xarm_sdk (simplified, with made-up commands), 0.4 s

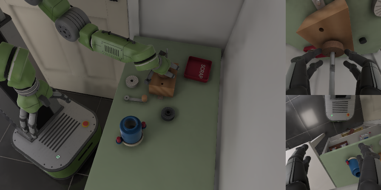R 374 -109 236, 0 0 -100, 0 100 0, 126, tips 18 -74 147, 18 74 147, -18 74 147, -18 -74 147. L 550 356 104, 4 61 -79, -100 8 0, 57, tips 18 36 147, 18 -37 147, -18 -37 147, -18 37 146. Base. Camera 824 -256 918, -29 45 -84, 85 53 0
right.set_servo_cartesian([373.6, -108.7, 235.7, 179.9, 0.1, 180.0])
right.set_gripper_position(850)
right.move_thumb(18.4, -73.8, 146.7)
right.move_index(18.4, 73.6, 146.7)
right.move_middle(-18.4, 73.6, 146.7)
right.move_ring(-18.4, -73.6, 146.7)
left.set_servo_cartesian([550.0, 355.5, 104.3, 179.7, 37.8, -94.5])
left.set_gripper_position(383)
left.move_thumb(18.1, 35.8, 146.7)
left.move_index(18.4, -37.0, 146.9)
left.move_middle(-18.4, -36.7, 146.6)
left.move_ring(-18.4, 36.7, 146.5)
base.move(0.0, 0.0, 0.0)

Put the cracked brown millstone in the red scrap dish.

right.set_servo_cartesian([373.5, -108.7, 235.8, 179.9, 0.2, 180.0])
left.set_servo_cartesian([550.2, 354.9, 104.6, 179.6, 37.8, -94.0])
left.set_gripper_position(246)
left.move_thumb(18.1, 24.5, 144.8)
left.move_index(18.4, -21.0, 144.0)
left.move_middle(-18.4, -21.5, 144.1)
left.move_ring(-18.4, 21.5, 144.0)
base.move(-0.1, -0.1, 0.0)
